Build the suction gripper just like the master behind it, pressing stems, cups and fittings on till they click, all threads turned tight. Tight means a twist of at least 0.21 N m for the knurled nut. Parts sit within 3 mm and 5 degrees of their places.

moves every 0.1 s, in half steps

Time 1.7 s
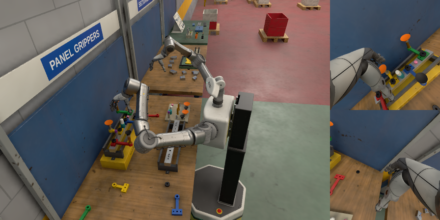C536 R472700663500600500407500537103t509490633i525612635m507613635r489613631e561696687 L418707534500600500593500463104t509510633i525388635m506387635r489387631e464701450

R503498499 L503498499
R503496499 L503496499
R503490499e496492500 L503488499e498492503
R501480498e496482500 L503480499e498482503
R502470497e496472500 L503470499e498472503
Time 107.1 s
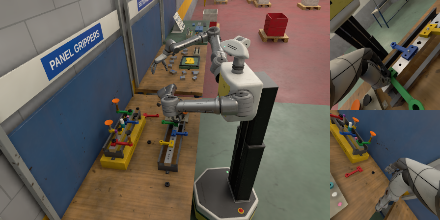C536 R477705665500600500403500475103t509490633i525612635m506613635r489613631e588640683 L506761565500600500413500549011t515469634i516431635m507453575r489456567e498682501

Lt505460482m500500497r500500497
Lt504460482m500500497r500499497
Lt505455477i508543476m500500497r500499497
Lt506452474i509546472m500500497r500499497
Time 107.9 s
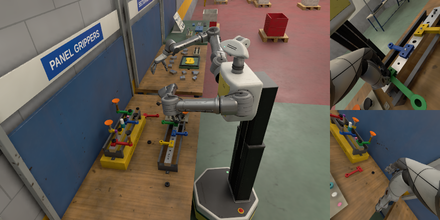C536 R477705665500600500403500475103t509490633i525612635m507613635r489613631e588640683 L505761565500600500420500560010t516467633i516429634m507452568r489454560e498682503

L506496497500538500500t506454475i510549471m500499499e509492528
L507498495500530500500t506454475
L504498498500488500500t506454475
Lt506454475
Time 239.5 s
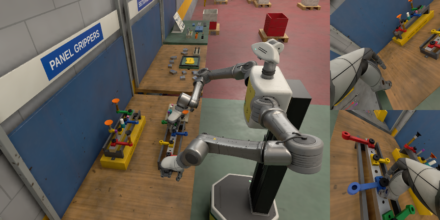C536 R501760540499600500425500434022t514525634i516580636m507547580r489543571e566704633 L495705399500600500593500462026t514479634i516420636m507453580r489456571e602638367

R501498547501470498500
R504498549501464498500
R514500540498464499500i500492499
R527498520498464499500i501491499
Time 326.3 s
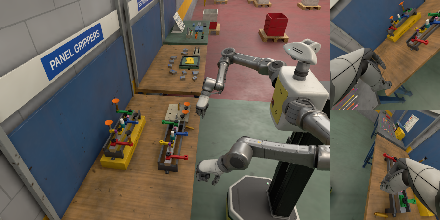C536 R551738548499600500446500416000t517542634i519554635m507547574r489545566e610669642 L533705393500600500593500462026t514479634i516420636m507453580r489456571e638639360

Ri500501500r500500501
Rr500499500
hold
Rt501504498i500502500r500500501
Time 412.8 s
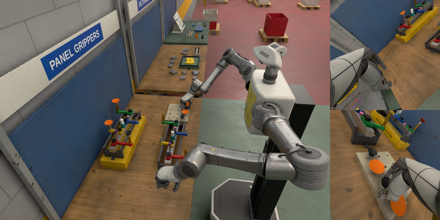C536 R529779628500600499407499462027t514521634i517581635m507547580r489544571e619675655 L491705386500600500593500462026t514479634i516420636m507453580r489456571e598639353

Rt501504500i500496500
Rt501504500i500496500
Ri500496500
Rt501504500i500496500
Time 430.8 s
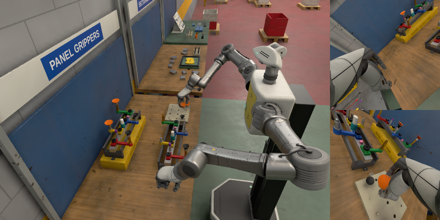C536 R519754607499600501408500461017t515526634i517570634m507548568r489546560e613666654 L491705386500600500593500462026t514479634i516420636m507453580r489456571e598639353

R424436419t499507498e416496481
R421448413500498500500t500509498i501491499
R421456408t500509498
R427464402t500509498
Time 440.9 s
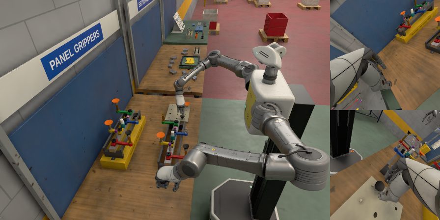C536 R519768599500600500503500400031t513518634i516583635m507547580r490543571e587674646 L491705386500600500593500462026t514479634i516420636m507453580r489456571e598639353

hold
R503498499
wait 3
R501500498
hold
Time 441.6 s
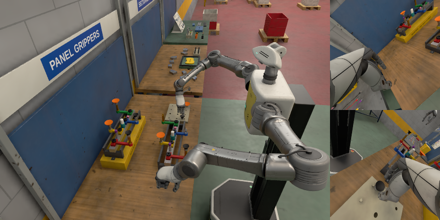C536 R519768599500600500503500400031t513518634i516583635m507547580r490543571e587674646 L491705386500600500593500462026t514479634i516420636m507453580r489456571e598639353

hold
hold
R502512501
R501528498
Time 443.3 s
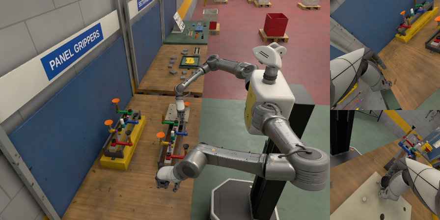C536 R519779598500600500503500400022t514524634i517578635m507547580r490543571e585682644 L491705386500600500593500462026t514479634i516420636m507453580r489456571e598639353

Rt501503500i500496500
Rt501503500i500496500
Rt500503500i499496500
Rt500503500i499496500
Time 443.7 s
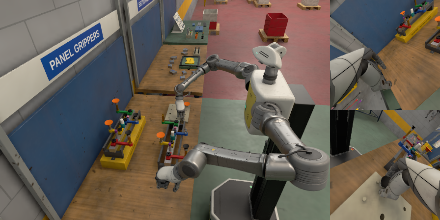C536 R519779598500600500503500400016t515528634i516574635m507547580r490543571e585682644 L491705386500600500593500462026t514479634i516420636m507453580r489456571e598639353

Rt501503500i500496500
Rt500503500i500495500
Rt500503500i500495500
Rt500503500i500495500
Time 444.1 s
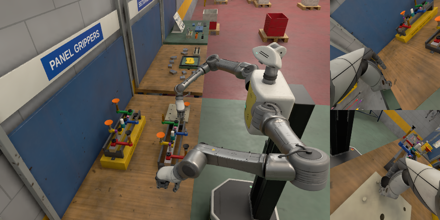C536 R519779598500600500503500400010t515531634i516568636m507547580r490543571e585682644 L491705386500600500593500462026t514479634i516420636m507453580r489456571e598639353

Rt501503500i501495500
Rt501503500i501494500
Rt500504499i501495498m500500499
Rt501512497i502488496m500500497r500500497
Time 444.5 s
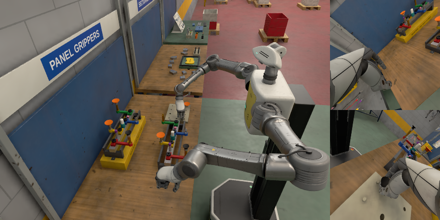C536 R519779598500600500503500400008t515532634i517565636m507547580r490543571e585682644 L491705386500600500593500462026t514479634i516420636m507453580r489456571e598639353

Rt502520493i503482492m500500496
Rt502521493i503481493r500500497
Rt502520493i503480492m500500497r500500497
Rt502519494m500500497r500500497
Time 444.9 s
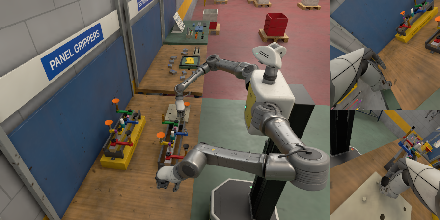C536 R519779598500600500503500400004t516535633i517564635m507547576r490543567e585682644 L491705386500600500593500462026t514479634i516420636m507453580r489456571e598639353

Rt502519494i503481493m500500497r500500497
Rt502519494m500500497r500500497
Rt502519494m500500497r500501497
R502496501t501519494m500500497r500501497
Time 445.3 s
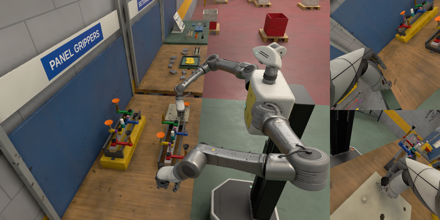C536 R519779598500600500503500400003t516535633i518563635m507548572r490544563e585682644 L491705386500600500593500462026t514479634i516420636m507453580r489456571e598639353

R502478501t502518494m500500497
R503458499t502518494m500500497r499501498e500470504
R504442493t502518494m500501497
R503436483t502518494r500501499
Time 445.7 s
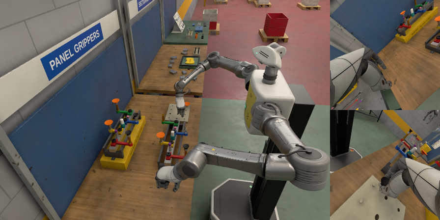C536 R519770598499600500503500400003t516536633i518562635m507548568r489545561e586676645 L491705386500600500593500462026t514479634i516420636m507453580r489456571e598639353

R503434458t502518494r500502499
R504434433498496499500t502518494i502483493
R503438411498494499500t502518494e471472486
R502442400501494498500t502518494e464472482 Le495498501
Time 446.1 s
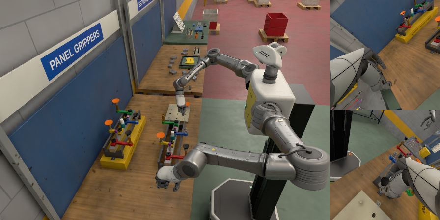C536 R519757582500600500506500400003t516536633i517562635m507549568r489547560e584669645 L491705386500600500593500462026t514479634i516420636m507453580r489456571e598639353

R505446395500494500500t502518494e456474479
R507452391498492499500t502518494
R506454390498492499500t502518494
R507462391500494500500t502518494
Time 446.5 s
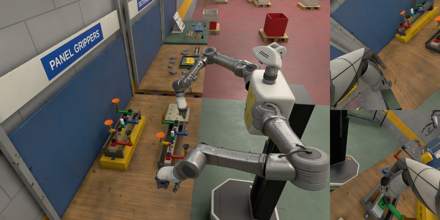C536 R520747560501600500511500401003t516536633i517562635m507549568r489547560e575665639 L491705386500600500593500462026t514479634i516420636m507453580r489456571e598639353

R505468395499494502500t502518494e442488457
R506476397497494501500t502518494
R505488411t502518494
R505500427t502518494
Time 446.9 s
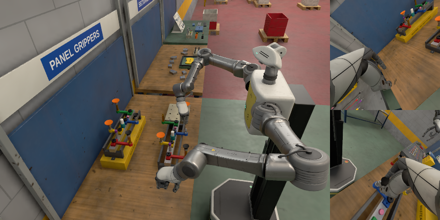C536 R520743539501600500514500401003t516536633i517562635m507549568r489547560e564663631 L491705385500600500593500462026t514479634i516420636m507453580r489456571e598639353

R505514452t502518494
R503522474t502518494
R503518490t502518494
Rt502518493
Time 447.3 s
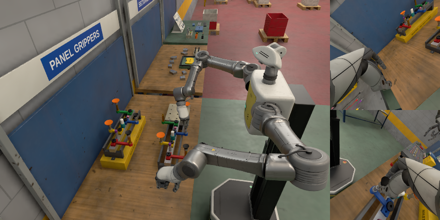C536 R521747533501600500514499401004t516535634i517563635m507549568r489547560e560666626 L491705386500600500593500462026t514479634i516420636m507453580r489456571e598639353

Rt502519493
Rt502519493
R503498502t502520493
Rt502520494
R502498504t502520494
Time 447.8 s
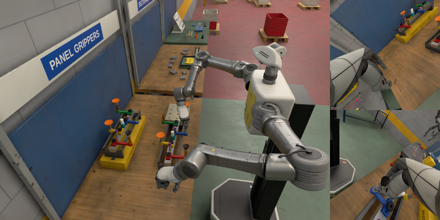C536 R521747533500600499514499401006t516534634i517565635m507549568r489547560e560666627 L491705385500600500593500462026t514479634i516420636m507453580r489456571e598639353

R504498505t503520494
Rt503520493
hold
hold
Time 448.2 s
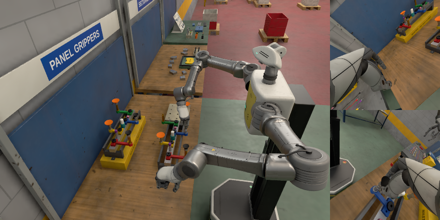C536 R521747534500600499514499401007t516534634i517565635m507549568r489547560e560666627 L491705386500600500593500462026t514479634i516420636m507453580r489456571e598639353

hold
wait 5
R502500501501500503500
R502504504500500507500e497496501
R504508505499500509500e502498504
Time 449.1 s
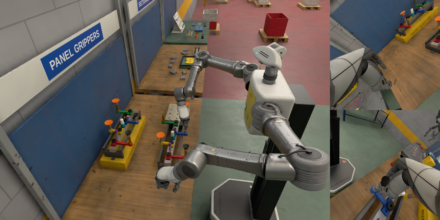C536 R521748534498600500514500401007t516534634i517565635m507549568r489547560e560666627 L491705386500600500593500462026t514479634i516420636m507453580r489456571e598639353

R503508502e501504503
R503510502e498508499
R502510501
R502510501
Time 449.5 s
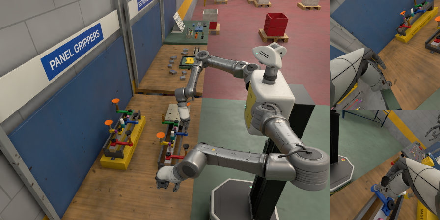C536 R521750534496600499514500401007t516534634i517565635m507549568r489547560e560667627 L491705386500600500593500462026t514479634i516420636m507453580r489456571e598639353

R503510502
R503510502
R503506502
hold
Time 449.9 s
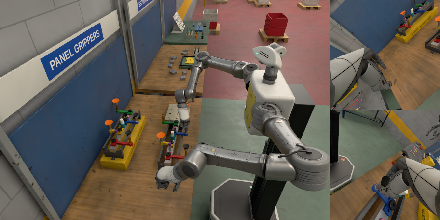C536 R521752534496600499514500401007t516534634i517565635m507549568r489547560e560668627 L491705386500600500593500462026t514479634i516420636m507453580r489456571e598639353

Rt503520494
Rt503520494
Rt502516495i503484494
Rt501506498i501494498
Rt500500499i500501500
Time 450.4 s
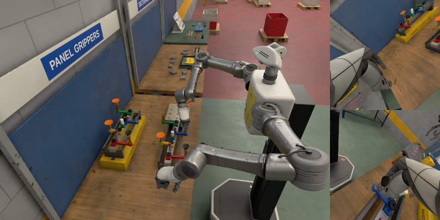C536 R521752534496600499514500401008t516533633i517566635m507549568r489547560e560668627 L491705386500600500593500462026t514479634i516420636m507453580r489456571e598639353

Rt500499500
hold
Rt500499500i499500500
Rt500498500i500502500
Rt499493500i500508500m500500502r500499503
Rt499490501i500512500m500497505r500499505
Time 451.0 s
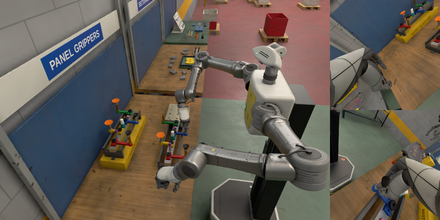C536 R521752534496600499514500401016t515528634i517572635m507548569r489546562e560668627 L491705386500600500593500462026t514479634i516420636m507453580r489456571e598639353

Rt498489501i499512500m500500506r500499506
Rt499493500m500500507r500499506
Rt500497500i500503500m500500507r500499505
Rr500498504
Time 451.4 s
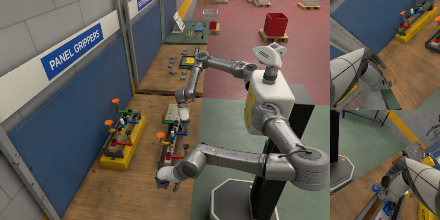C536 R521752534496600499514500401029t513519634i516582636m507547578r489545569e560668627 L491705386500600500593500462026t514479634i516420636m507453580r489456571e598639353

Rm500500503
R502496501m500500502r500499502
R503476502
R502454504
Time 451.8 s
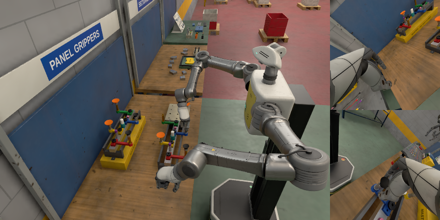C536 R521749534496600499514500401029t513519634i516582636m507547580r489543571e561667627 L491705386500600500593500462026t514479634i516420636m507453580r489456571e598639353

R502450513
R501462526499500497500
R500484537501500494500
R498502540501500494500
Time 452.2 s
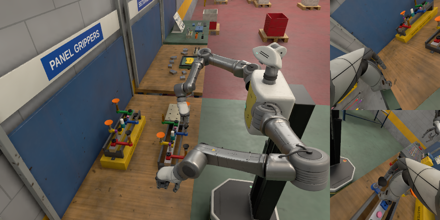C536 R520743540498600500514500401028t513519634i516582636m507547580r489543571e564663630 L491705386500600500593500462026t514479634i516420636m507453580r489456571e598639353

R497514529e500502500
R500518512501500498500e495508497
R502524504e492514493 Le496500500
R502530504
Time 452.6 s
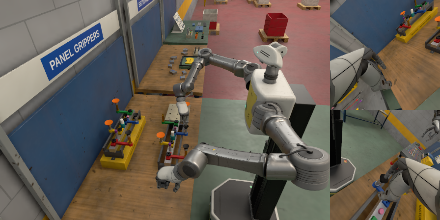C536 R520744541499600498514498401029t513519634i516583635m507547580r489543571e564664631 L492705385500600500593500462026t514479634i516420636m507453580r489456571e598638353

R501532505
R500532507
R500524507
R502514508
